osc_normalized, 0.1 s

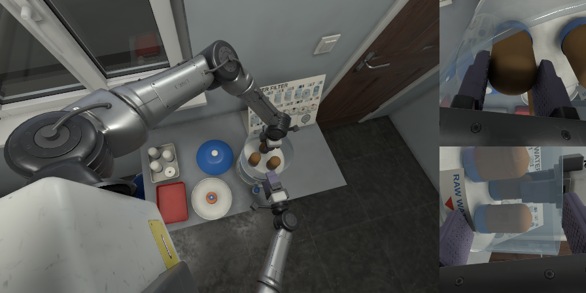R 444 84 1032, 26 95 -17, 5 17 99, 94. L 536 221 1029, 0 0 -100, -41 -91 0, 46. Base. Head 60 69. Camera 188 49 1820, 18 31 -93, 87 -50 0

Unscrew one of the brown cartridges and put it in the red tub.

[0.000, 0.000, 0.000, 0.000, 0.000, 0.000, -1.00, 0.001, 0.001, 0.003, 0.000, 0.000, 0.335, 0.26, 0.000, 0.000, 0.000, 0.000, 0.000]
